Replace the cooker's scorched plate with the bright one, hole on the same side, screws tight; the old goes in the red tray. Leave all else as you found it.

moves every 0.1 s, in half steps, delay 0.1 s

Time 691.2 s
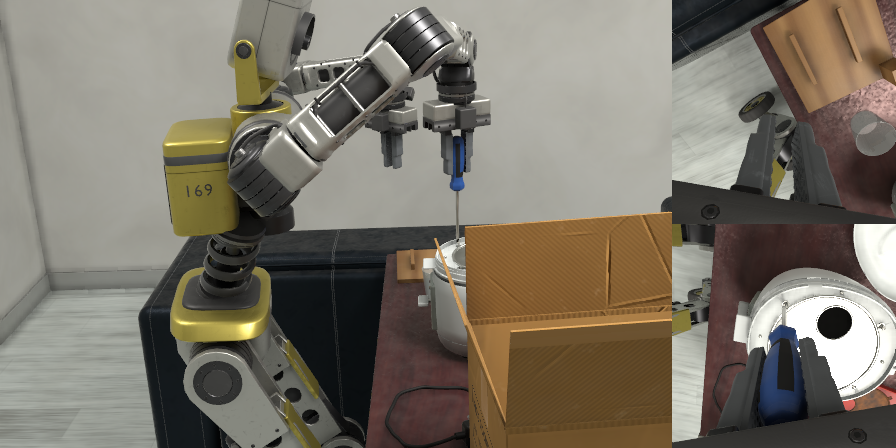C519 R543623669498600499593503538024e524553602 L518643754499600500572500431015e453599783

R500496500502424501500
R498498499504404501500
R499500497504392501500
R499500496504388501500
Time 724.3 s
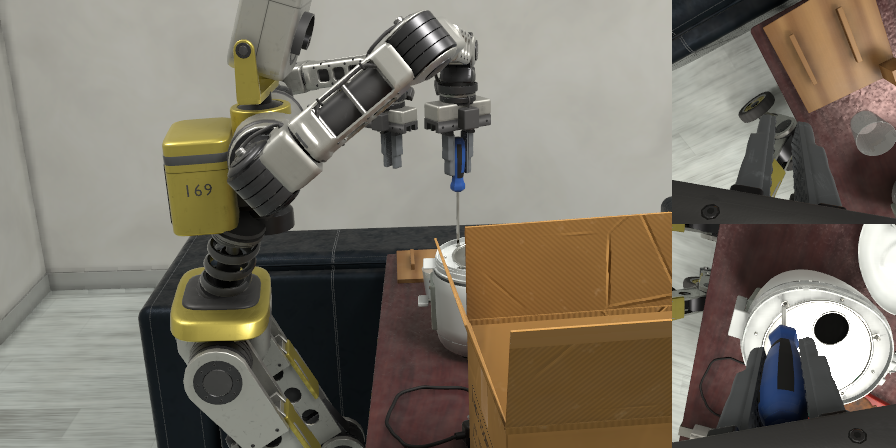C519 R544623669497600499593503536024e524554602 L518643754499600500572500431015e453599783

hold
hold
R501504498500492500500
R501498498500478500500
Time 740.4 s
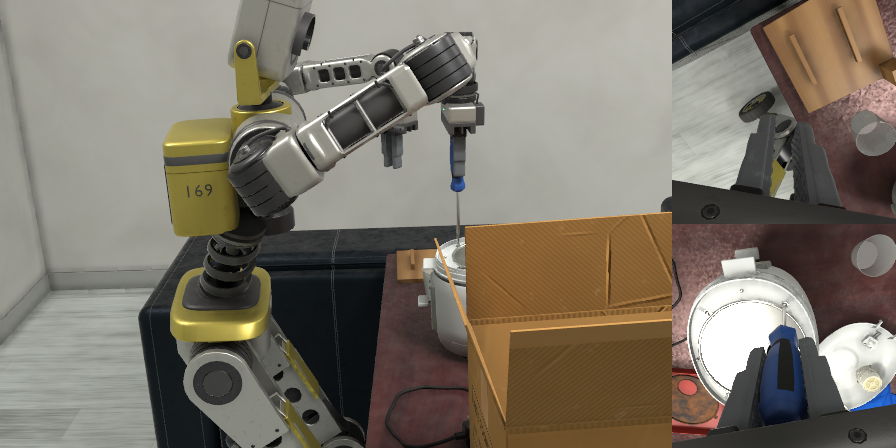C519 R544623668497600499487500599024e530563598 L518643754499600500572500431015e453599783

R501500496504390499500
R501500498504390499500
R501500498504388499500
R503500499504388499500
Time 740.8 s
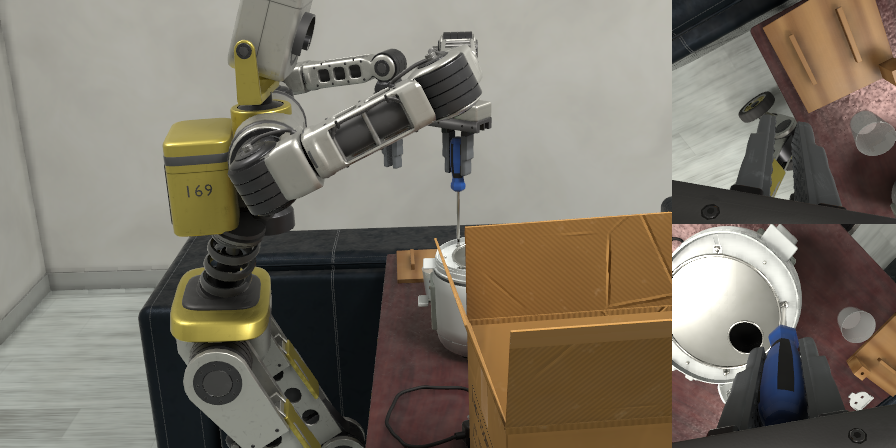C519 R544623668498600500419498558024e533569596 L518643754499600500572500431015e453599783

R503500499503390499500e507518498
R502502501503390499500
R500500500503390499500
R500500500504390499500
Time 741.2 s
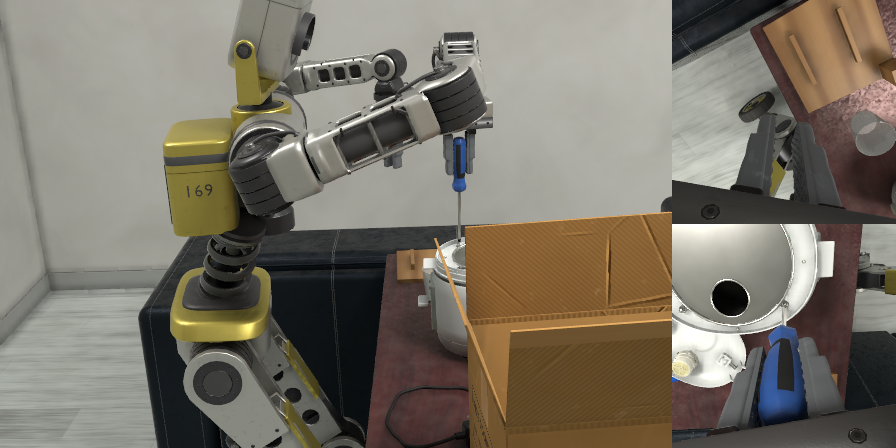C519 R544623667498600501402498480024e535574596 L518643754499600500572500431015e453599783

R501500498504390499500
R502500501503390499500
R502500501503390497500
R499500502503388497500e504512501
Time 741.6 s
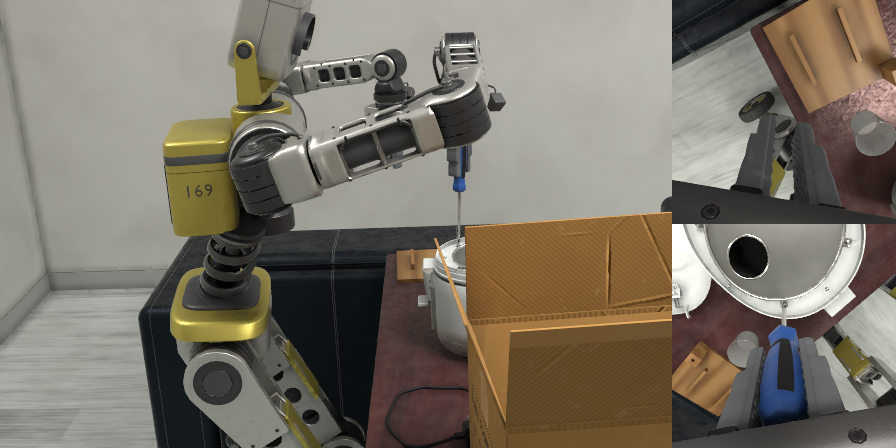C519 R544623667498600502457501410024e537580596 L518643754499600500572500431015e453599783

R500500500503388499500
R499500502503390499500
R499500502503392497500
R497502501501402496500
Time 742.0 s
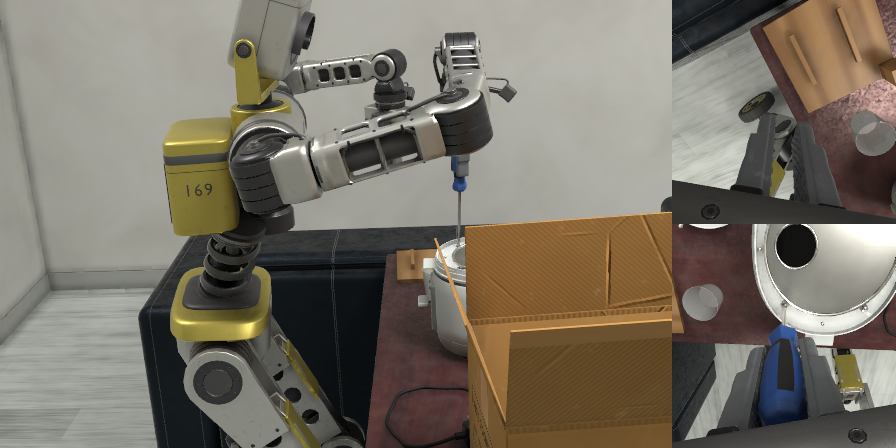C519 R544623668497600502527503404024e537582596 L518643754499600500572500431015e453599783

R499502502501418498500
R500504500500452500500
R500504500
R500508500501498498500
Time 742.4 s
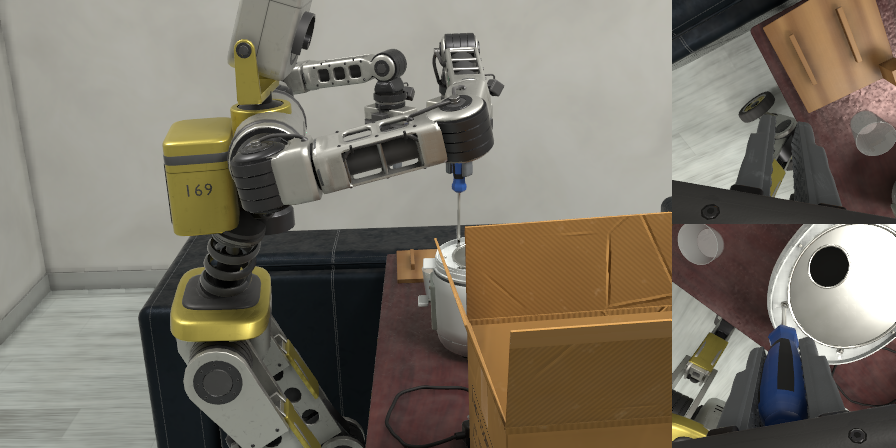C519 R544624668498600502576503435024e538585597 L518643754499600500572500431015e453599783

R500510500
R500512500500500500500
hold
hold
R500504500
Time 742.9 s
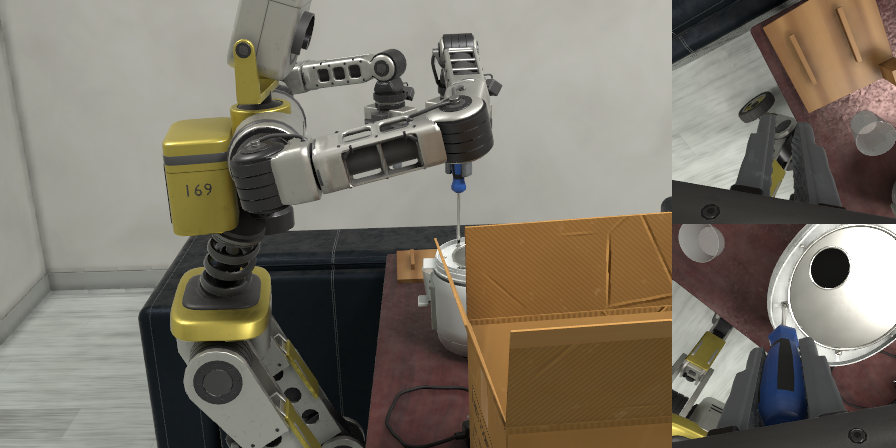C519 R544624668498600502577503436024e538585597 L518643754499600500572500431015e453599783

R501496498
R501498498
R500502500
R500508500
R500510500
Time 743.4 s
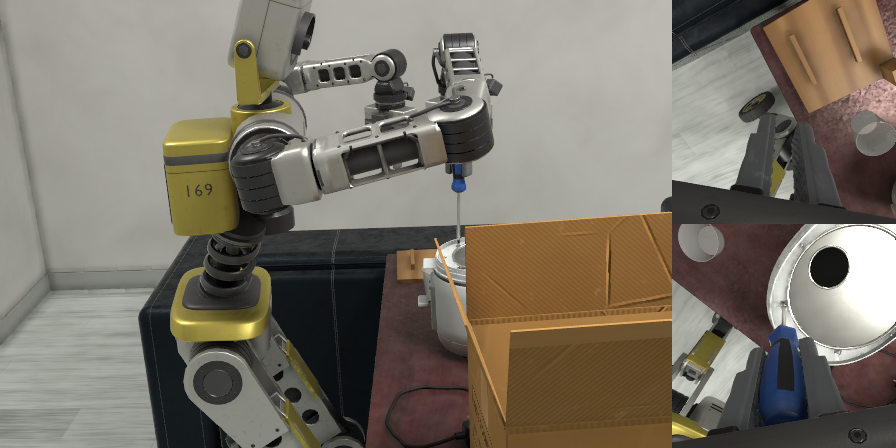C519 R544624667498600502576503436024e538585596 L518643754499600500572500431015e453599783

hold
hold
R500510500499524502500
R499510502497544501500
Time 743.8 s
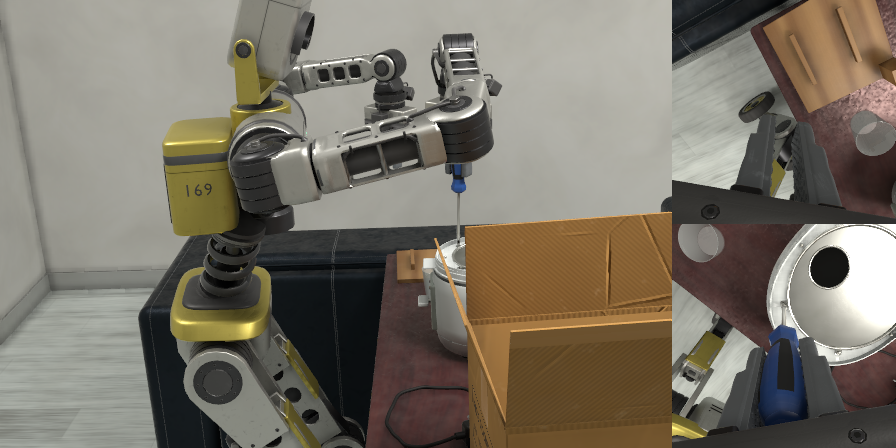C519 R544624667498600502575503434024e538585596 L518643754499600500572500431015e453599783

R496510507492534498500
R492510512489516495500
R493510510491526495500
R499510504498544499500e498490508
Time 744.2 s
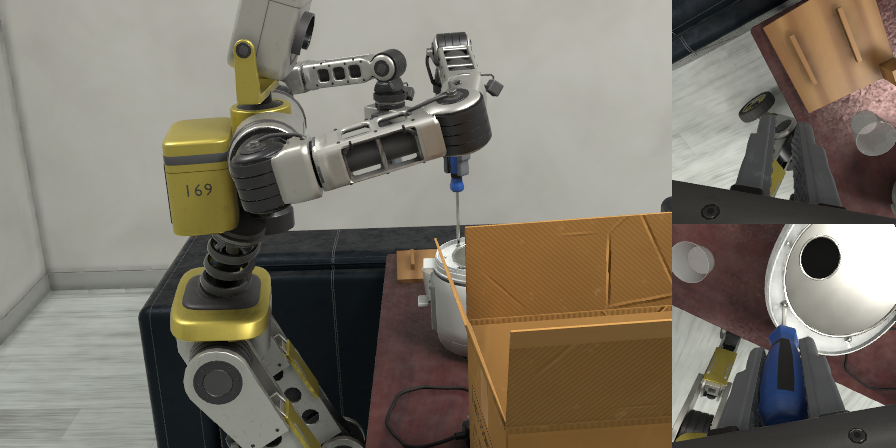C519 R543624669502600496556496417024e537582600 L518643754499600500572500431015e453599783

R504510493507534504500
R507510485513516506500
R505510489511520505500
R501510496501532503500
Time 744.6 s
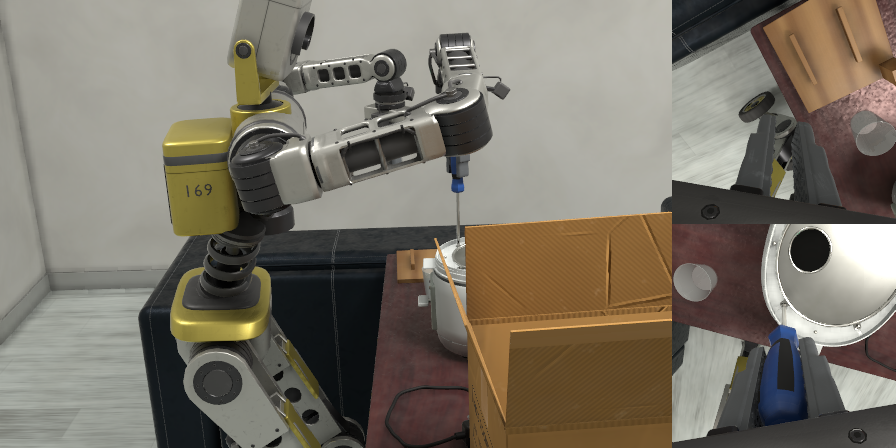C519 R544624667499600502541502409024e537582597 L518643754499600500572500431015e453599783

R498510508492524498500
R495510515487514496500
R498510512490526499500
R501510503497542501500
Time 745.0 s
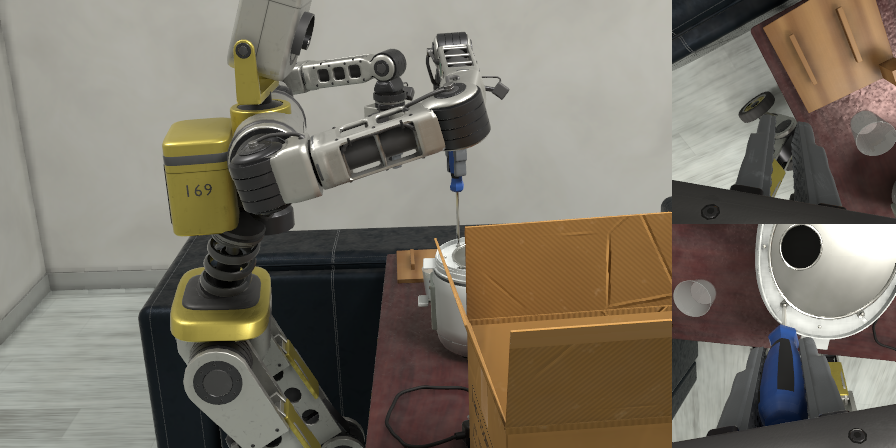C519 R543624669501600496525496403024e537581599 L518643754499600500572500431015e453599783

R503510490508532502500
R501510484514516502500
R500510487510520501500
R499510496502530501500
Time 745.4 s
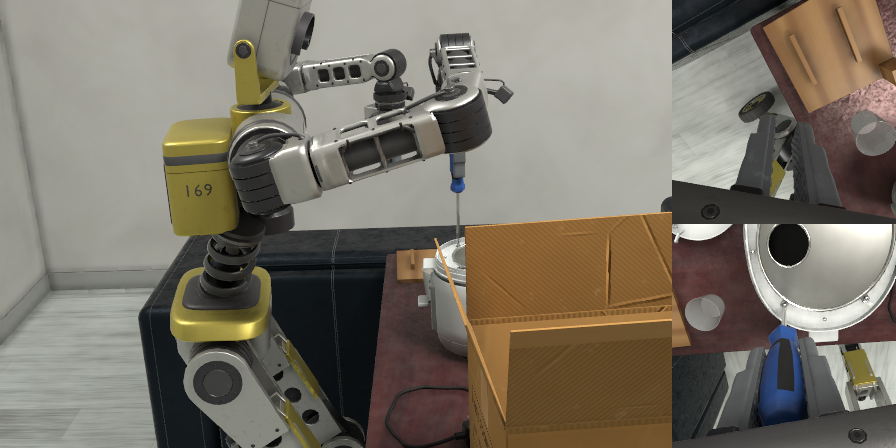C519 R544624667500600502505502400024e537581596 L518643754499600500572500431015e453599783

R500510508492524500500
R502510515485514502500
R503510511489526503500
R501510503497542501500
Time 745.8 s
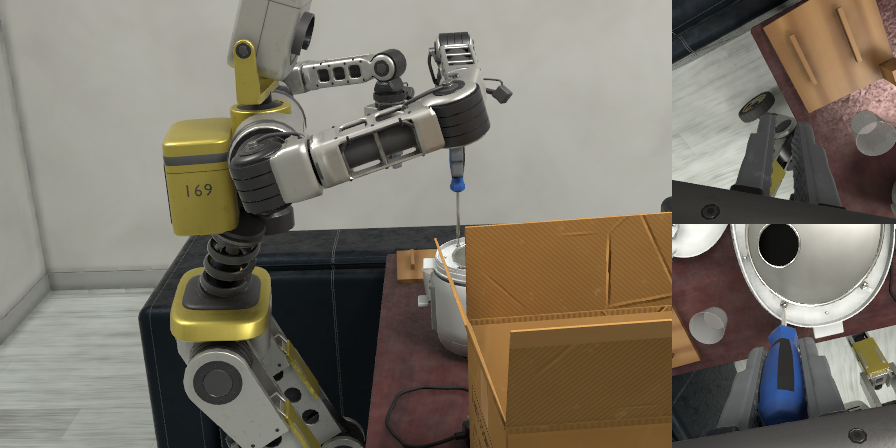C519 R544624669499600496484496401024e537579601 L518643754499600500572500431015e453599783

R499510491507532498500
R497510484514516496500
R496510486509520497500
R499510496502532501500
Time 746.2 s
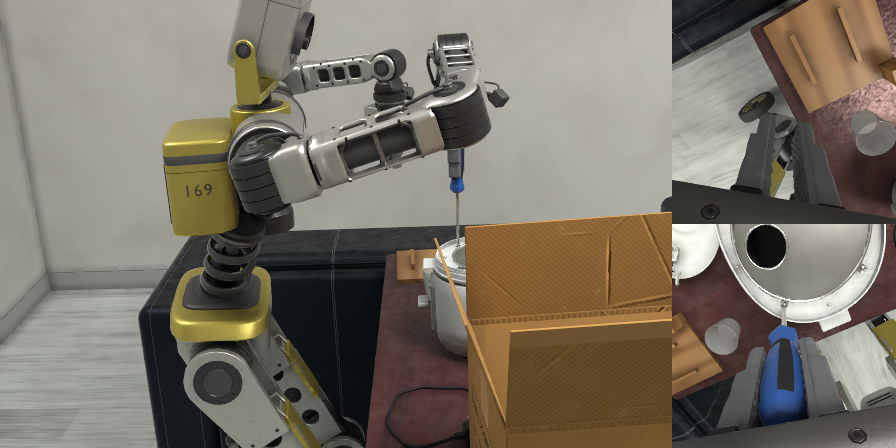C519 R543624667501600503468503405024e537579596 L518643754499600500572500431015e453599783

R504510508492524504500
R506510514486514506500
R505510510490526505500
R502510501497542501500
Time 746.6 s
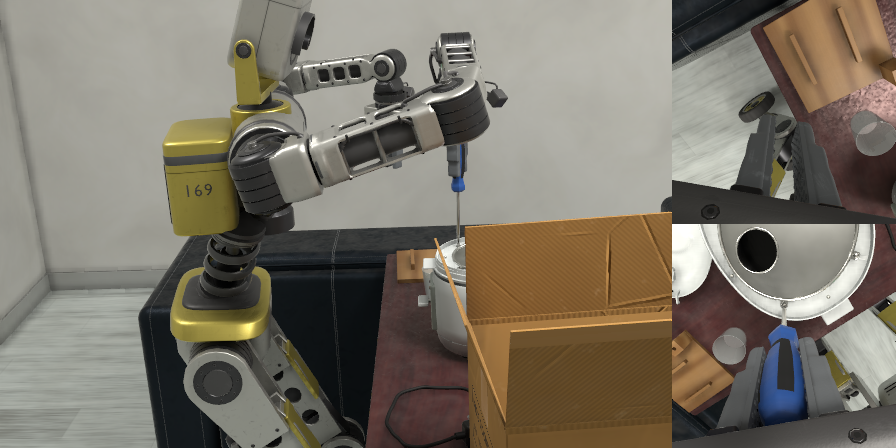C519 R544624669498600497453496412024e536579599 L518643754499600500572500431015e453599783

R497510491506532495500
R492510487511516493500
R493510489506518494500
R499510497501532498500e497492495
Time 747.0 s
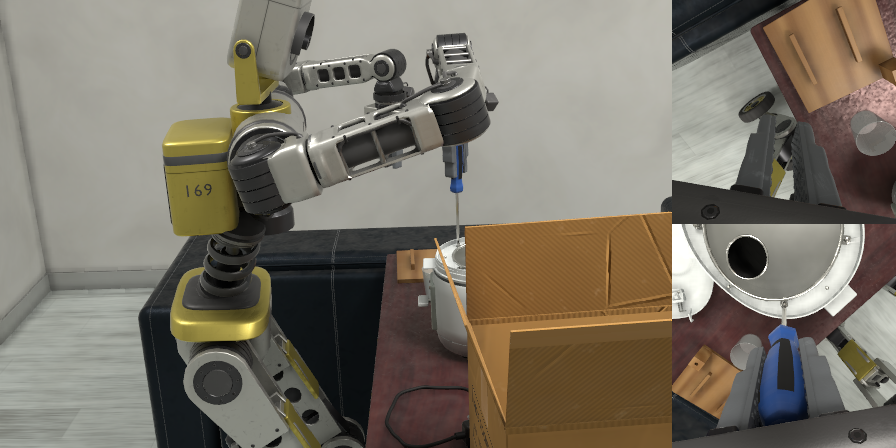C519 R543624667502600502434503425024e536578595 L518643754499600500572500431015e453599783

R507510504494552506500e497490516
R512510508490570512500e498492527
R507510504493592508500
R501510498497608501500
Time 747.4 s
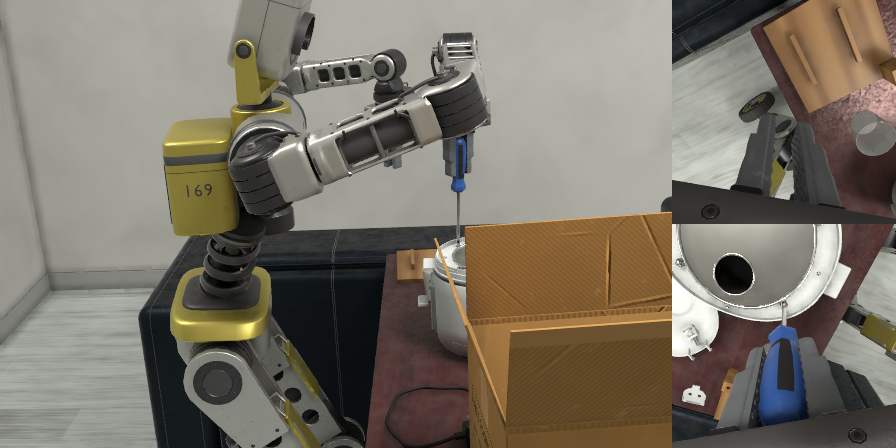C519 R544624668497600498410497456024e536576598 L518643754499600500572500431015e453599783

R497510495499616497500
R497510495498618499500
R497510495498618499500
R497510495498618499500
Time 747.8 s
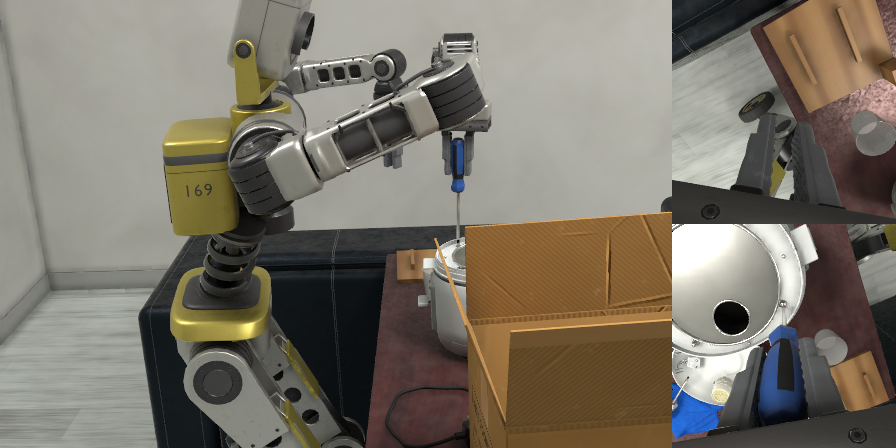C519 R544624668498600501408497538024e534572596 L518643754499600500572500431015e453599783

R497510497498618499500e489474496
R497510497497618501500e485470500
R496510499497618501500e485470502
R496510499497618501500e486470506
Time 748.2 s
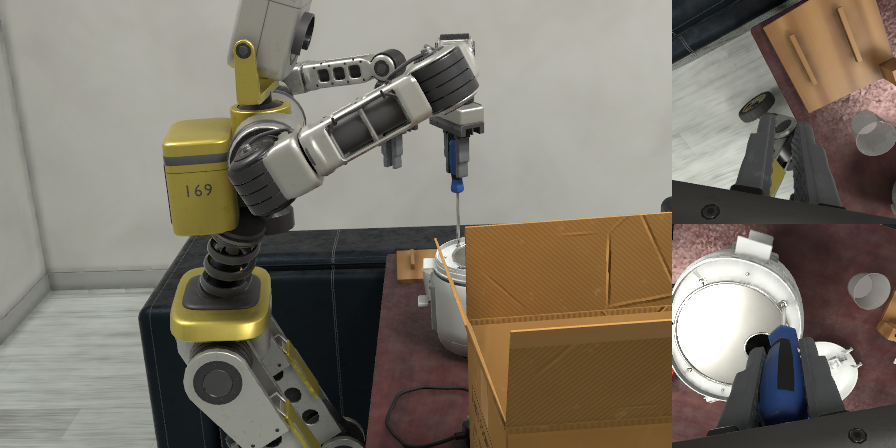C519 R543624668499600502469498595024e532566595 L518643754499600500572500431015e453599783

R496510501497618501500
R496510501498610499500
R496510499500570500500
R498510499499528502500
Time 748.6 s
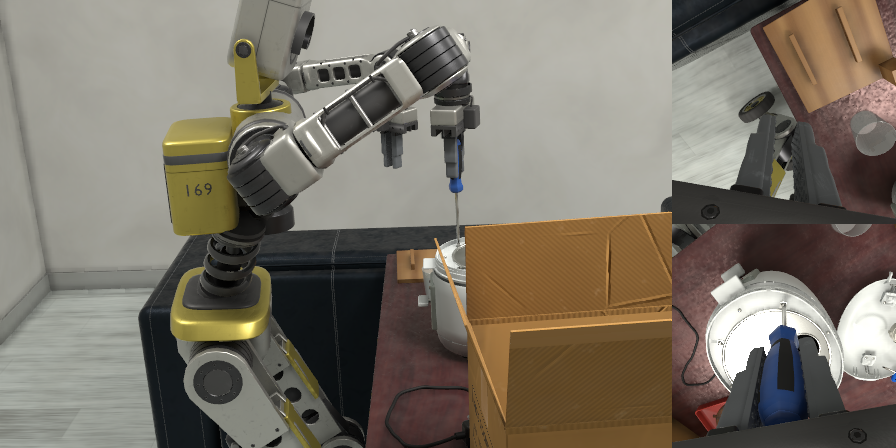C519 R542624668502600502546498589024e528559597 L518643754499600500572500431015e453599783

hold
hold
R498510499499548502500
R497512501499592502500
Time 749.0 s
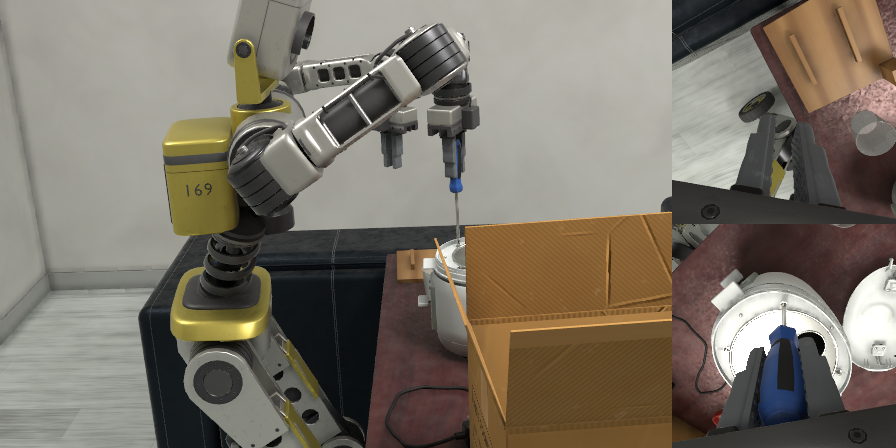C519 R543624668502600502554498584024e528558597 L518643754499600500572500431015e453599783

R497512501499598502500
R499512502497580501500
R499512502499548502500
hold
